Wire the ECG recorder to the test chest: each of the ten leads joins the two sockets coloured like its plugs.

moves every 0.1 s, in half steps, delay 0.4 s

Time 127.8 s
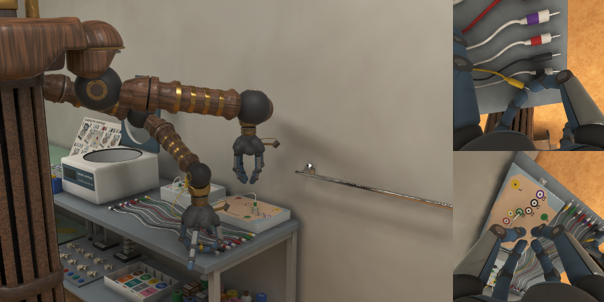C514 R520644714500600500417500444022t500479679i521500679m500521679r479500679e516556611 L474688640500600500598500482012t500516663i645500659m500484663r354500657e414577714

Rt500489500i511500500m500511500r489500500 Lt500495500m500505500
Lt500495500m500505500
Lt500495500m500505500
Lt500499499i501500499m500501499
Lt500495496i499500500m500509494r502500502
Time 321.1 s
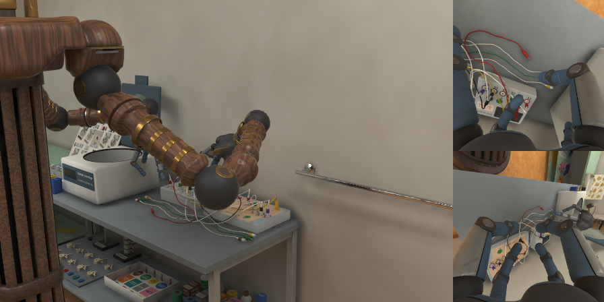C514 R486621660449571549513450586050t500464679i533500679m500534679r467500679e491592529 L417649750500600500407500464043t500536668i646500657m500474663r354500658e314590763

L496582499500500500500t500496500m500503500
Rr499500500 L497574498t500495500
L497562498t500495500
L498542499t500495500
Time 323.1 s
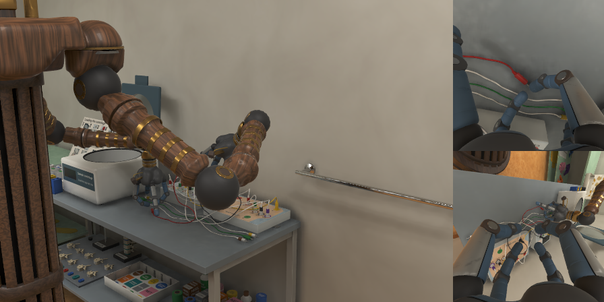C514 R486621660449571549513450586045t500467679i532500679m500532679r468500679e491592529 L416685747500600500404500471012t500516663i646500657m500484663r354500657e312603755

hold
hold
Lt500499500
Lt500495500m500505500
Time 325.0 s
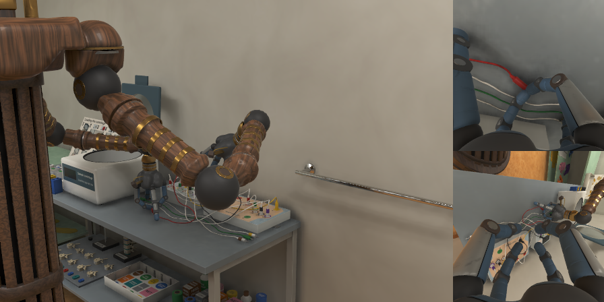C514 R485620661448571549513450586045t500467679i532500679m500532679r468500679e492592530 L416687747500600500404500471000t500507663i636500665m500491663r364501665e312604754

R445464598e548482595 L510432485489492495500
R453468584e536486584 L526420470481486489500t500487488i498500501m500521481r503500501
R468476556 L545414451471480482500t500486488i497500502m500522481r503500501
R483488527 L558414435460472477500t500486487i496500502m500522480r503500501e504532476
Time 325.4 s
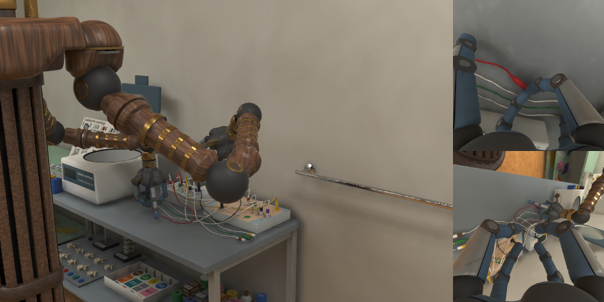C514 R477615678448571548512451586045t500467679i532500679m500532679r468500679e502589547 L416682747501600500404501471000t500507663i629500671m500491663r372500671e311602756

R493496507 L566416424454468472500e505546465
R497498500 L571418420450466470500t500485486i497500501m500523478r502500501e505556452
R492506504 L569424423452466471500e505562445
R485518511 L564432430456468472500t500484485i498500501m500525477r503500502e507562441
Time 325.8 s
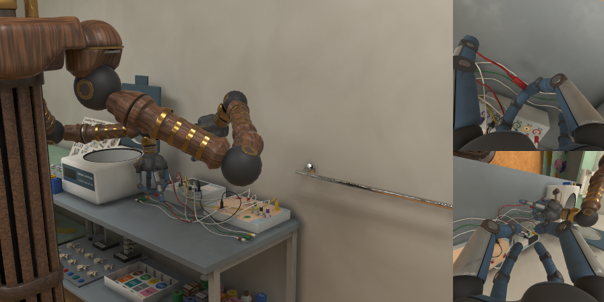C514 R469609694448571548512451586045t500467679i532500679m500532679r468500679e507587560 L424664739512598484409504459000t500507663i625500673m500491663r376500673e312605753

R474532523 L551446445465476477500
R461546534 L532462461475484483500t500483484i497500502m500526475r503500502
R455558539 L518480478485490490500
R453562543e490530539 L507492490t500482483i497500501m500527473r503500501
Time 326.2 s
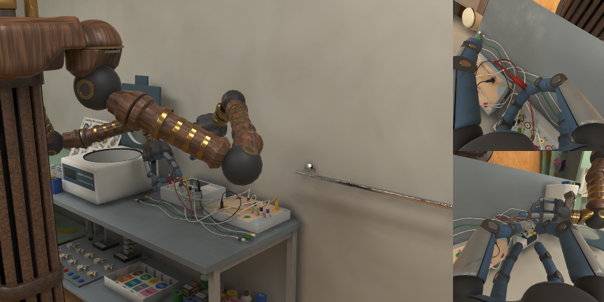C514 R467610695449571548513450586045t500467679i532500679m500532679r468500679e507588561 L440646722538582458423503436000t500507663i621500674m500491663r378500674e312617743

R458556539
R463546532 Li498500501r502500501
R473530520
R485516511
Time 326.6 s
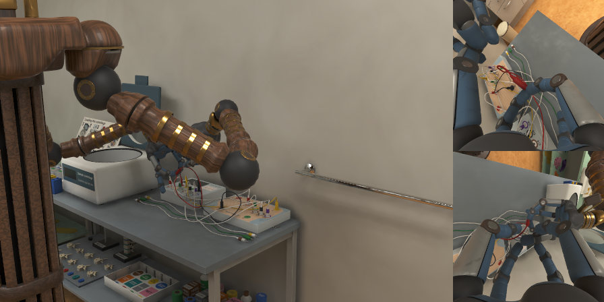C514 R459621703448571548513450586045t500467679i532500679m500532679r468500679e505594569 L447639714551571451431500427000t500507663i619500676m500492663r381500676e313622737

R493506503
hold
hold
hold
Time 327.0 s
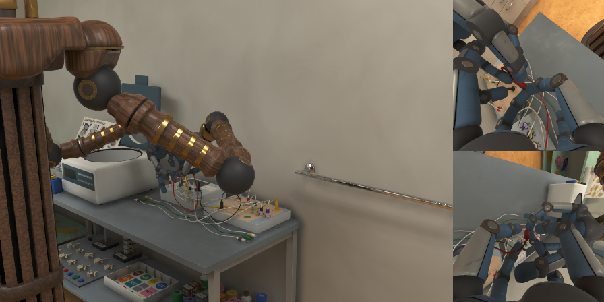C514 R453630710448571548513450586045t500467679i532500679m500532679r468500679e503599574 L447639714551571451431500428000t500507663i617500677m500492663r383500677e313623737

hold
hold
R501500498
hold
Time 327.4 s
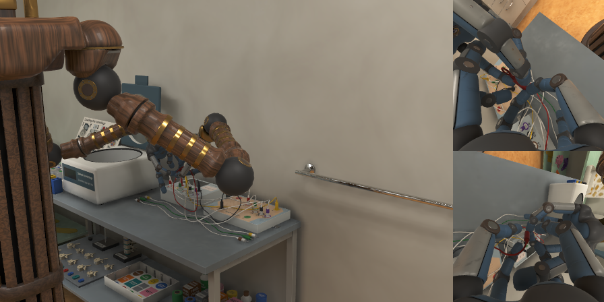C514 R452631710448571549513450586045t500467679i532500679m500532679r468500679e503599574 L447639714551571451431500428000t500507663i616500677m500492663r384500677e313623737

R498498499
hold
hold
Rt500504500i496500500m500496500r504500500
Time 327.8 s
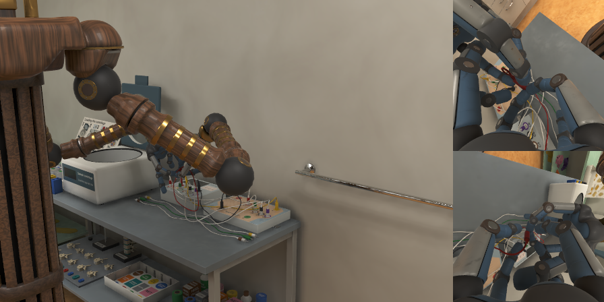C514 R453631710449571549513450586045t500467679i532500679m500532679r468500679e503599574 L447639714551571451431500428000t500507663i616500677m500492663r384500677e313623737

R498500499501502498500t500506500i495500500m500495500r505500500
R498502499t500506500i495500500m500494500r506500500
R496504499503502500500t500506500i494500500m500494500r506500500
R497502500503502500500t500506500i494500500m500494500r506500500
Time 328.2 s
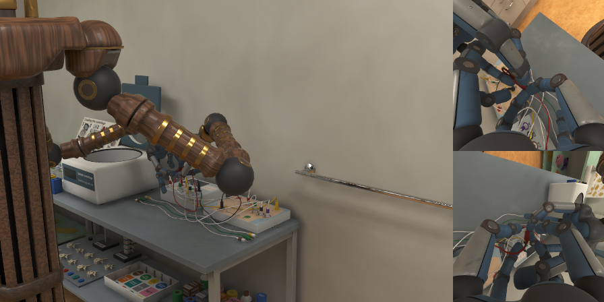C514 R453631710449571549513450586045t500467679i532500679m500532679r468500679e503599574 L447639714551571451431500428000t500507663i616500677m500492663r384500677e313623737

Rt500506500i494500500m500494500r506500500
Rt500506500i494500500m500494500r506500500
Rt500506499i494500499m500494499r506500499
Rt500506499i494500499m500494499r506500499
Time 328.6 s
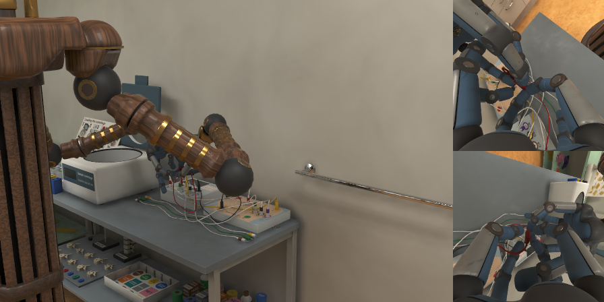C514 R452632710450570550514449585030t500475679i525500679m500525679r475500679e502600573 L447639714551571451431500428000t500507663i616500677m500492663r384500677e313623737

Rt500506500i494500500m500494500r506500500
Rt500499500i495500500m500495500r505500500
Rt500499500i495500500m500495500r501500500
Rt500503499i498500499m500497499r503500499
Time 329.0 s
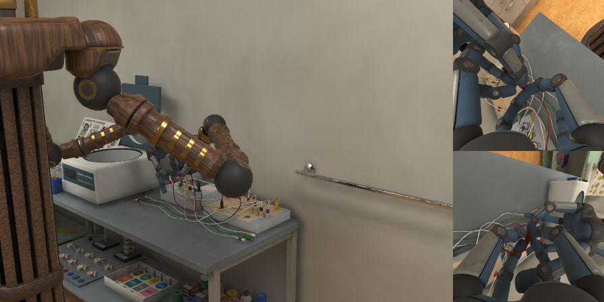C514 R452632710450570551514449585015t500483679i518500679m500518679r482500679e502600573 L447639714551571451431500428000t500507663i616500677m500492663r384500677e313623737

Rt500518491i478500486m500478486r523500486 L500498497
Rt500528482i464500472m500464472r538500472
Rt500529480i462500470m500462469r540500469
hold
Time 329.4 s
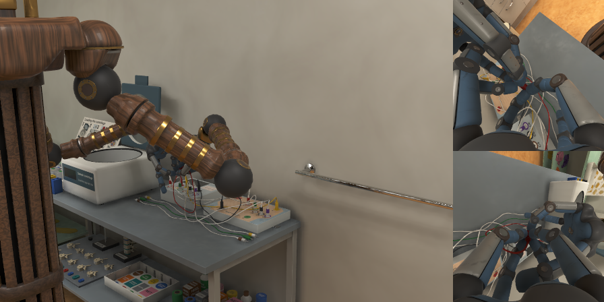C514 R453632710450570551514449585011t500483680i514500680m500514680r484500680e502600573 L447639714551571451431500428000t500507663i616500677m500491663r384500677e313623737

hold
Lt500486488i499500500m500522481r501500500
Lt500495496i499500500m500508494
Lt500501500i501500500m500499500r499500500
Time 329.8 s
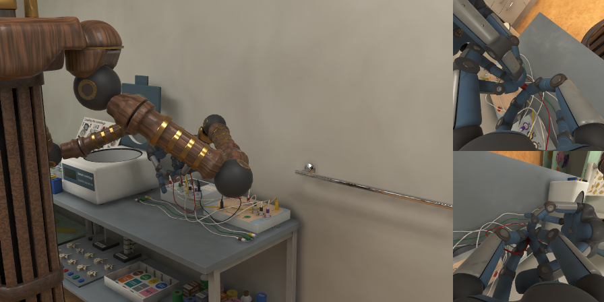C514 R452632710450570550514449585006t500487679i512500678m500512679r486501679e502600573 L447639714551570451431500428000t500507663i616500677m500492663r384500677e313623737

Lt500502500i501500500r499500500
Lt500502500m500498500
Lt500503500m500497500
Lt500506500i505500497m500493500r495500497
L498500499t500506500i517500490m500493500r483500491
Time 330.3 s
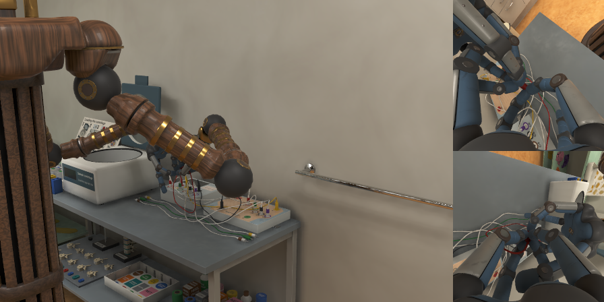C514 R452632710450570550514449585006t500487679i512500678m500512678r486501679e502600573 L447639714551570451431500428000t500508663i617500677m500491663r383500677e313623737

Li517500490m500496500r481500489
Li516500490r484500489
Li513500491r487500490
Li511500492r490500492
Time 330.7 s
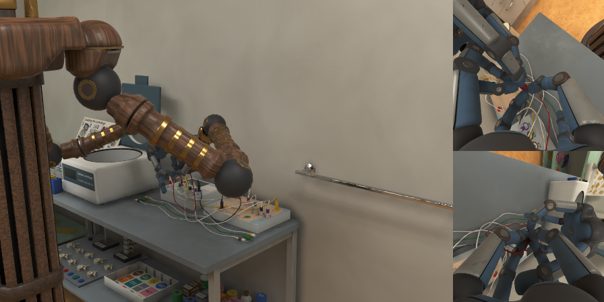C514 R452632710450570550514449585006t500487679i512500678m500512678r486501679e502600573 L447639714551570451431500428009t500514663i623500674m500485663r377500674e313623737

hold
Rt500531477i459500465m500459464r543499464 L497498498i509500492r498500498
Rt500534474i456500460m500455459r546499459 L494500501i509500491r498500498
Rt500537470i452500454m500452453r550499453 L491504506i512500489
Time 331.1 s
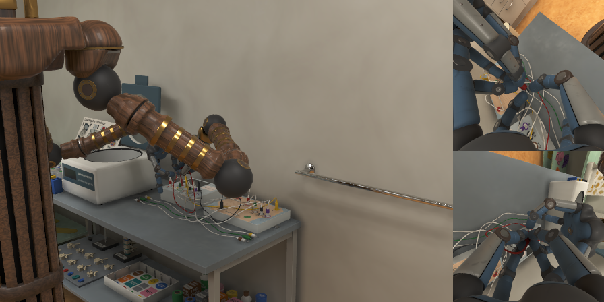C514 R453632710450570551514449585006t500487679i512500678m500512678r486501679e502600573 L447639714551571451431500428012t500515663i638500664m500484663r357500660e313623737

R498502496 L485508511i510500491
R508500489t500533475i457500462m499457461r545499461 L477500518i508500492
R518498481501500498500t500528481i463500471m499463470r539499470 L470488525
R535500478501494496500i464500471r538499470e509482484 L463478532i499500501
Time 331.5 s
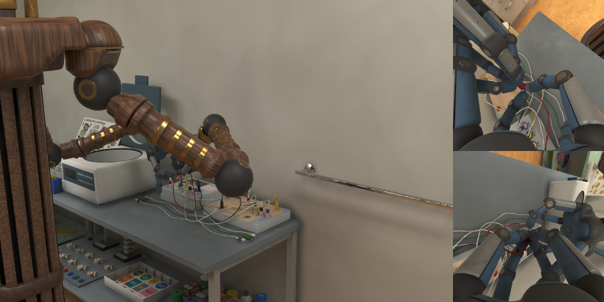C514 R453632710450571550514449585005t500487679i512500678m501512678r487501679e502600573 L447640715551571451431500428012t500515663i642500661m500484663r357500660e312623736

R550504481500486490500 L458472539i497500503
R563506505499474480500 L457472536501502498500
R563510532500460473500t500529479i462500468m499461467r541499467 L459476530503506495500e472484515
R561512555499452467500t500533476i458500463m499457462r544499462 L449476530511516491500e464482514
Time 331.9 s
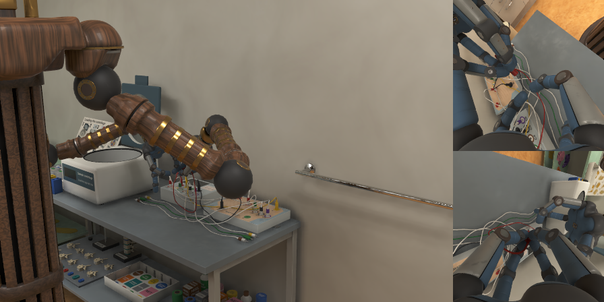C514 R457632707450571550511448585006t500487679i512500678m501512678r486501679e502598569 L441638720552570451431500427012t500515663i649500654m500484663r357500660e307622736

R560512567499448463500t500536472i454500457m499453456r548499456 L434472534519528484500e455482508
R558510570499446460500t500537470i453500454m500452453r550499453 L416464539526538474500e441480500
R558512570500446458500 L401460543531544470500e432478499
R557512569502446460500i453500455 L398458543532544471500e433476497
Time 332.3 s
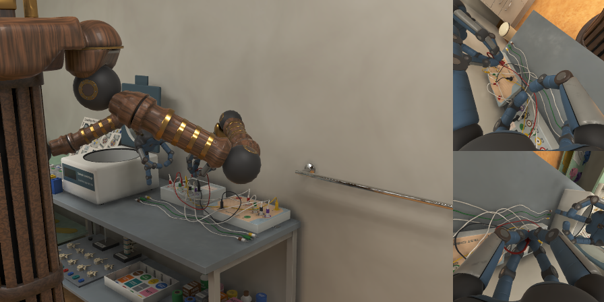C514 R471635712452580536478449583005t500487679i512500678m500512678r487501679e510587583 L431633728552571452427506432012t500515663i647500657m500484663r357500660e300619738

R558512570502446460500 L405460541530542472500e442476496
R559514569501448457500 L425468533523534477500
R560516567501448457500 L448480522515524486500
R560516567502446460500e468456597 L474488509509514494500
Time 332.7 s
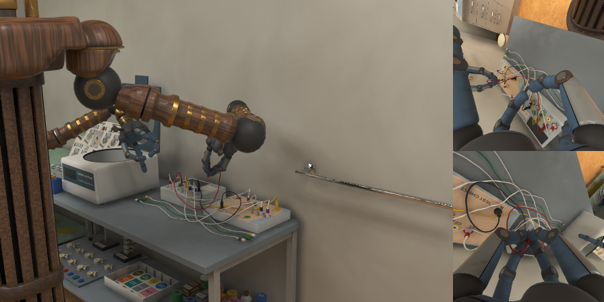C514 R485638727465592519434462564005t500487678i511500678m501512678r487501679e512572609 L411625737552570452415536460012t500515663i647500657m500484663r357500660e285616736

R559518566502448460500e465462588 L490494503
R553524557502454462500e464480575
R544534545501460467500e465496561 L501498496500500500500
R531548529502472477500e469512544 L501498496
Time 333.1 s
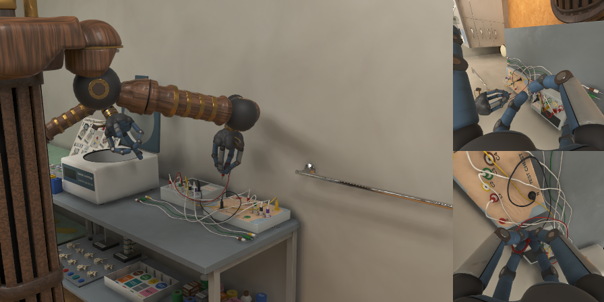C514 R498642743488599509406485530005t500487678i511500678m501512678r487501679e507561632 L399620743552570451415550482012t500515663i647500657m500484663r357500660e277613734

R517560514502486487500
R508562503
R502552497
R499534494t500535473i455500459m499454458r547499457
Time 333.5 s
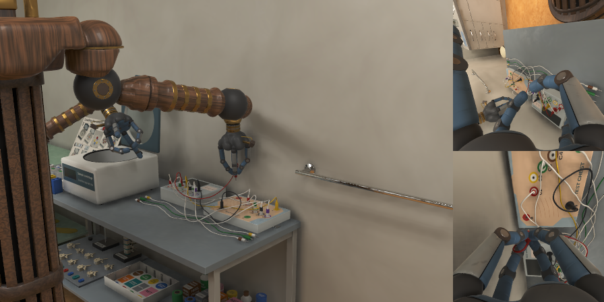C514 R508649754507599509400507500005t500487678i511500678m501512678r487501679e500559645 L399620743552570451415550483012t500515663i647500657m500484663r357500660e277613735

R500516497t500530478i460500467m499459466r542499465
R500506497501500498500t500527481i464500472m499463471r538499470
hold
hold
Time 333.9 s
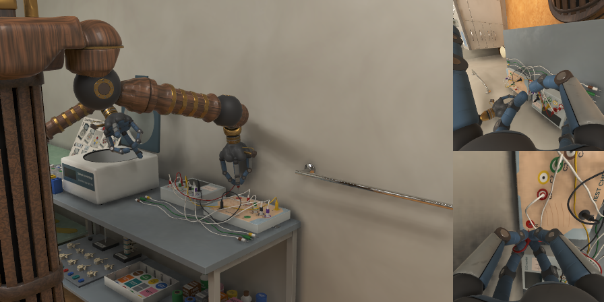C514 R509660755509599509400509498005t500487678i511500678m501512678r487501679e497565646 L399620743552570451415550483012t500515663i647500657m500484663r357500660e277613735

hold
hold
hold
R499498494 L502498494
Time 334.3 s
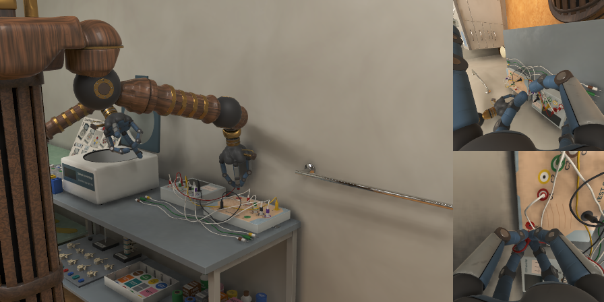C514 R510661755509599510400510499005t500487679i512500678m501512678r486501679e497566646 L399620743552570451415550483012t500515663i647500657m500484663r357500660e277613735

R500498493
hold
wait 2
R498498499
R498500499
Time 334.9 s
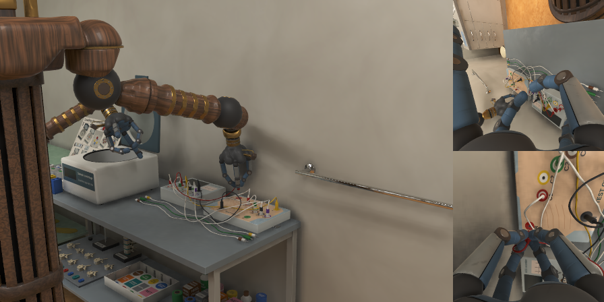C514 R510661754510599510400510499005t500487679i512500678m501512678r486501679e497566646 L399620743552570451415550483012t500515663i647500657m500484663r357500660e277613735

R500506497
R500510497
R498516496
R498520496
R500520497
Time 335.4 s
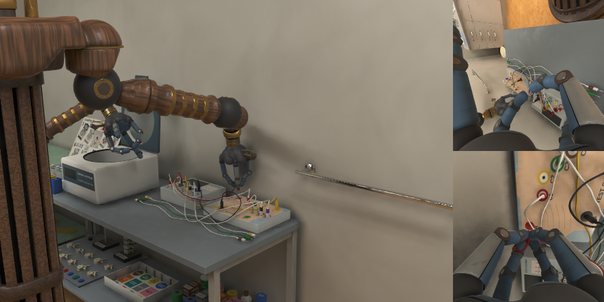C514 R509662755509599510400510499005t500487679i512500678m501512678r486501679e497566646 L399620743552570451415550483012t500515663i647500657m500484663r357500660e277613735

R501520498e488506511
R501522496
R501522496
R500526497t500529479i462500468m499461467r541499467
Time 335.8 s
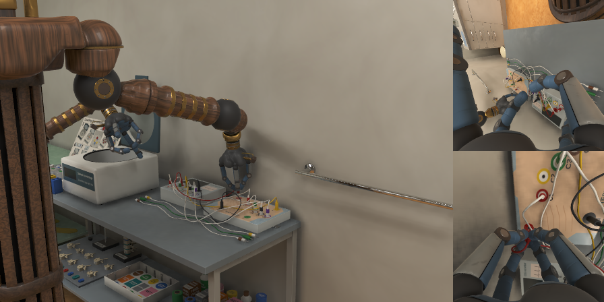C514 R509666755509599509400510498005t500487679i512500678m501512678r486501679e495569647 L399620743552570451415550483012t500515663i647500657m500484663r357500660e277613735

R498528496t500533476i458500463m500457462r545499462
R499534494t500536472i455500458m500454457r548499456
R498536496t500537471i453500456m500452455r550499453
R496530495t500537470
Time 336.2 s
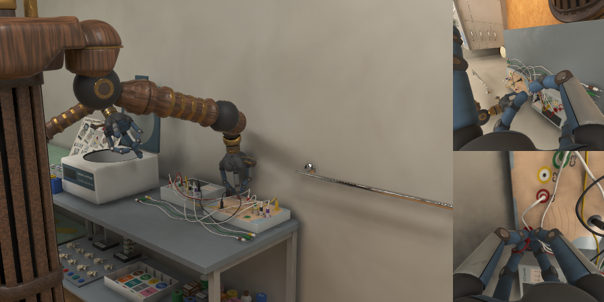C514 R510670755510599510400510499005t500487679i511500678m500512678r486501679e494570648 L399620743552570451415550483012t500515663i647500657m500484663r357500660e277613735

R495528494
hold
hold
R496518495t500534474i458500462m500457461r546499459
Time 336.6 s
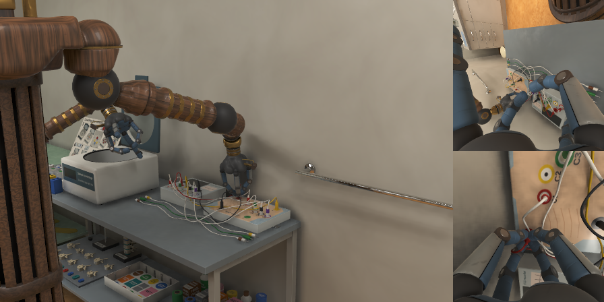C514 R510672755510599510401510499005t500486679i511500677m500511677r486501679e493571648 L399620742552570451415550483012t500515663i647500657m500484663r357500660e278613735

R497510493t500519486i475500481m500475481r528499479
R496504495t500500497i500500498m500500497r503499496
R496500495t500494500i510501502m500510502r493500500
R496498495t500493501i511501503m500511503r493500501
R496496495i510501503m500510503r493500501
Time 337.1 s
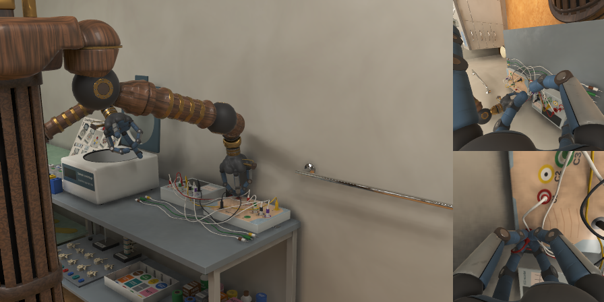C514 R510672755510599510401510499005t500486679i511500677m500511677r486500679e494571648 L399620743552570451415550483012t500515663i647500657m500484663r357500660e278613735

R498490496i504500501m500504501r496500501
R500482497t500501500i499500500m500501500r499500500
R501460496i499500500m500499500r501500500
R501434496i499500500e514466498
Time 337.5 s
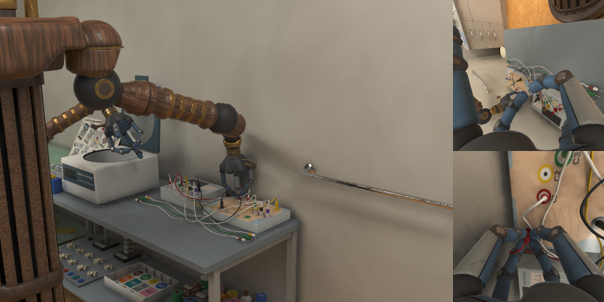C514 R509672755509599510400510499021t500479679i520500679m500520679r480500679e494571648 L399620743552570451415550483012t500515663i647500657m500484663r357500660e277613735

R499414494e518452498
R494406491e520452492
R478416475e526458477 L500498497
R461434455
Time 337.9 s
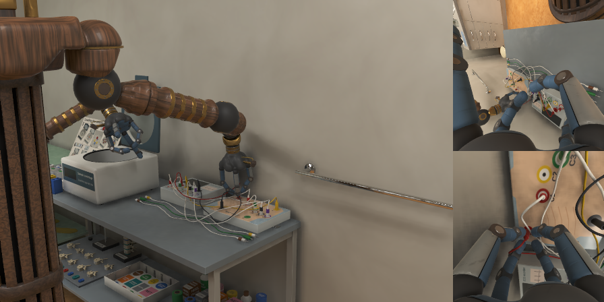C514 R509666755510599510401510498023t500479679i521500679m500522679r479500679e497567646 L399620743552570451415550483012t500515663i647500657m500484663r357500660e277613735

R447456443
R445474439
R459488454
R477496474
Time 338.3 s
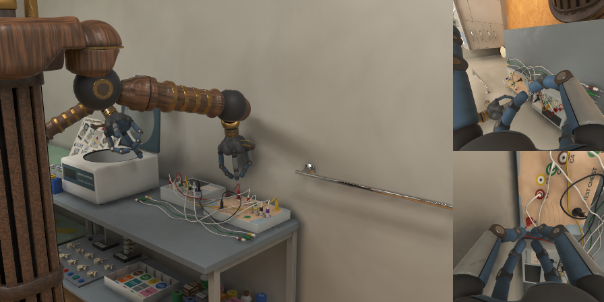C514 R506647751510599510401510499022t500479679i521500679m500521679r479500679e504557639 L399620743552570451415550483012t500515663i647500657m500484663r357500660e277613735

R488500489
hold
hold
hold
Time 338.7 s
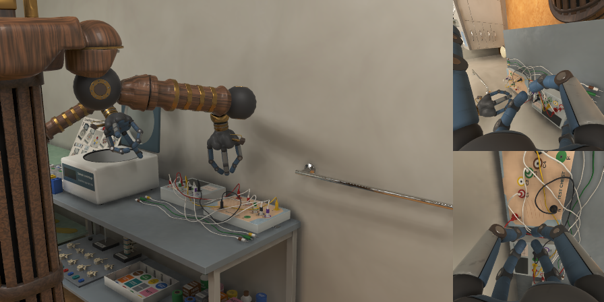C514 R497642741510599510401510499022t500479679i521500679m500521679r479500679e508556632 L399619743552570451415550483012t500515663i647500657m500484663r357500660e277613735

Lt500501500i499500501
Lt500512508i495500505m500489508r502500501
Lt500541519i483500512m500460519r513500509
Lt500570519i472500518m500432519r525500515
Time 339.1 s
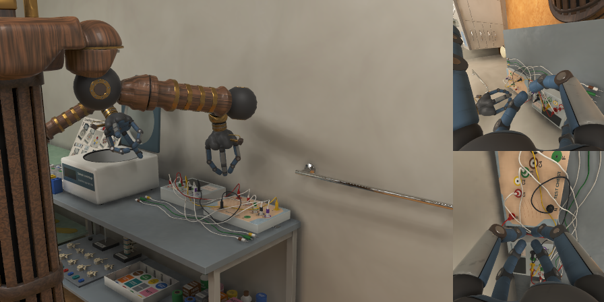C514 R496642740510599510400510499022t500479679i521500679m500521679r479500679e508556632 L399620743552570451415550483012t500515663i646500657m500484663r357500660e277613735

Lt500574506i470500516m500428508r525500513
Lt500552496m500444497r519500508
Lr509500502
hold
hold
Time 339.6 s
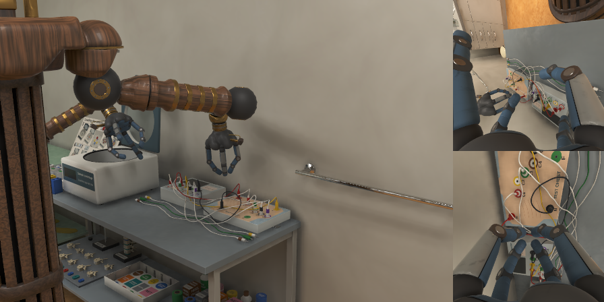C514 R496642740509599510400510499022t500479679i521500679m500521679r479500679e508556632 L399620743552570451415550483120t500572685i625500672m500433684r377500674e277613735

Rt500499500i501500500r499500501
Rt500487504i517500506m500513504r483500506
Rt500458509i560500509m500541508r449500509
Rt500441506i590500497m500570504r410500497
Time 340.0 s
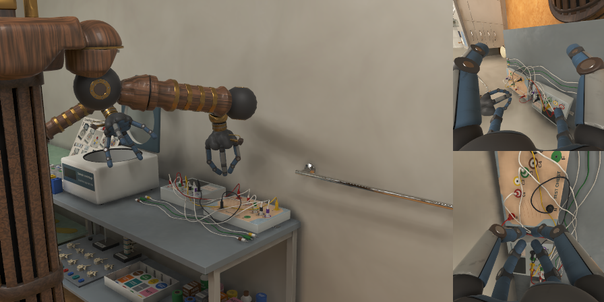C514 R496642740509599510400510499022t500479679i521500679m500521679r479500679e508556632 L399620743552570451415550483196t500609679i611500678m500391679r391500679e277613735

Rt500432496i594500479m500572496r404500480
Rt500451491m500550491
Ri530500483r469500483
Ri512500491m500509497r486500490
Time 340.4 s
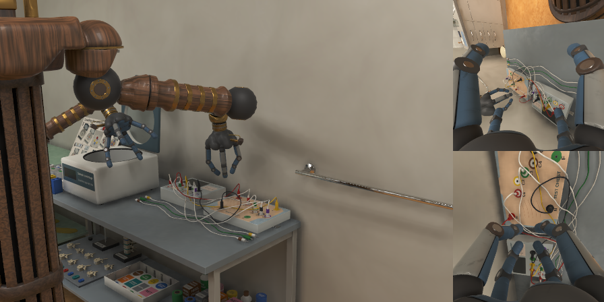C514 R496642740509599510400510499077t500451687i558500689m500547686r446500688e508556632 L399620743552570451415550483196t500610679i611500678m500391679r391500678e277613735

Ri511500491m500503499r488500490
Rt500502500i509500492m500499500 Lt500499500i498500501m500501500r502500501
R501500496t500515500m500493500 Lt500493500i492500501m500506500r508500501
R501500491500504500500t500513500m500488500 Lt500488499i487500500m500511499r513500500
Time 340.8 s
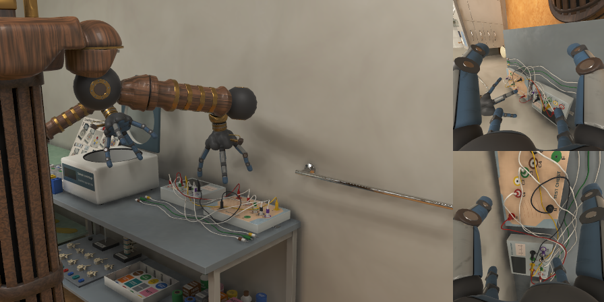C514 R496642740509599510400510499195t500391679i635500666m500608679r365500666e508556632 L399620743552570451415550483196t500610679i611500678m500391679r391500678e277613735

R503500482502512501500t500510500m500489500e504500491 Lt500489500i489500500m500510500r511500500
R506500470502522501500t500505500m500489500e508500481 Lt500492499i490500499m500510499r510500499
R512502455500536503500t500504500m500489500e512506469 Lt500494500i489500500m500511500r511500500
R514504439501548506500t500504500m500489500e516514457 Lt500495500i489500500m500511500r511500500
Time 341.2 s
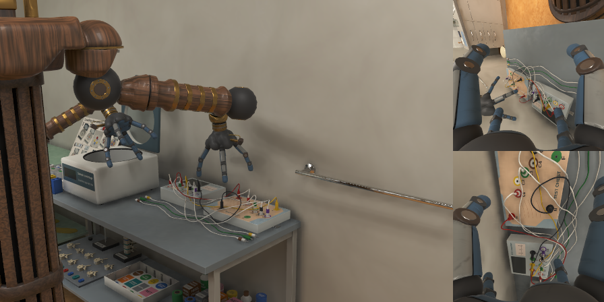C514 R496642740510599510400510499185t500400679i645500658m500604679r355500658e508556631 L399620743552570451415550483190t500605679i605500680m500395680r396500679e277613735

R518504429502556504500t500506500m500489500e518516447 Lt500494500i488500500m500512500r512500500
R519506425502560504500t500507500m500489500e516518445 Lt500493500i489500500m500512500r512500500
R518506422499562504500t500508500m500489500 Lt500492500i488500500m500512500r512500500
R518506422499562504500t500508500m500489500 Lt500491500i488500500m500512500r512500500
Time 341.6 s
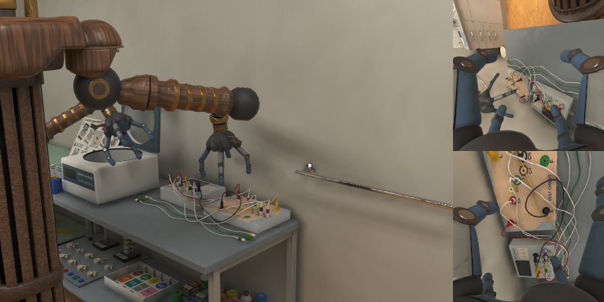C514 R497643733510599508402508521162t500408679i646500657m500589679r354500658e512557624 L399620743552570451415550483164t500593679i590500679m500410679r411500679e277613735

R520506423501562506500t500508500m500489500 Lt500491500i488500500m500512500r512500500
R520506423501562506500t500508500m500488500e508522437 Lt500491500i488500500m500512500r512500500
R518506422501562506500t500508500m500488500e505518440 Lt500491500i488500500m500512500r512500500
R519506425499562504500t500508500m500488500 Lt500490500i488500500m500512500r512500500
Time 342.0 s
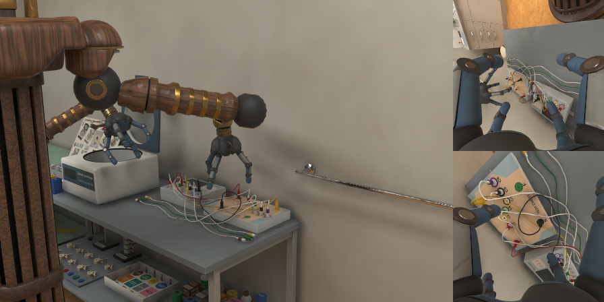C514 R502644716510599505422505562139t500417679i646500657m500576679r354500658e516561609 L399620743552570451415550483140t500584679i576500679m500424679r426500679e277613735

R519506425499562504500t500509500m500488500 Lt500489500i488500500m500512500r512500500
R517506424501562506500t500511500m500487500 Lt500488500i488500500m500512500r512500500
R520506423501562506500t500512500m500487497e494526432 Lt500488500i487500500m500512500r512500500
R518506422501562506500t500512499m500487491e491522433 L500498497t500488500i487500500m500512500r512500500
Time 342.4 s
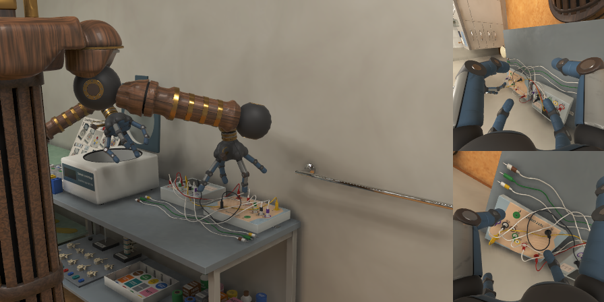C514 R506646700508600502460501592115t500427679i646500657m500562679r354500658e517566594 L399620743552570451415550483114t500572679i561500679m500439679r440500679e277613735

R518506422499562504500t500513499m500488488 Lt500488500i487500500m500513500r513500500
R519506425499562504500t500512498m500489487 Lt500488500i488500500m500512500r511500500
R518512429499558504500t500511494m500489492 Lt500488500i494500500m500506500r506500500
R514520434500552503500t500510491m500489496e480526442 Lt500488500i496500499m500505499r504500499
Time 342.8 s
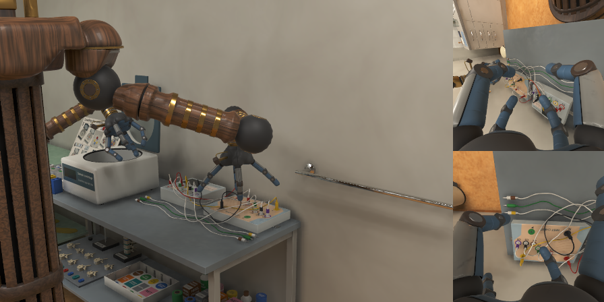C514 R510648683505600500507499600085t500441679i646500657m500546677r354500658e516573577 L399620743552570451415550483084t500557679i546500679m500453679r455500679e277613735

R511536449500542503500t500510489m500490499 Lt500494500i497500499r503500499
R508556464500530503500t500513490m500488499 Lt500493497i485500494m500515494r514500494
R503574478499516502500t500511494m500493500 Lt500497500i499500500m500501500r500499500
R500584490500506500500t500507497m500495500 Lt500494498i494500497m500506497r506500497
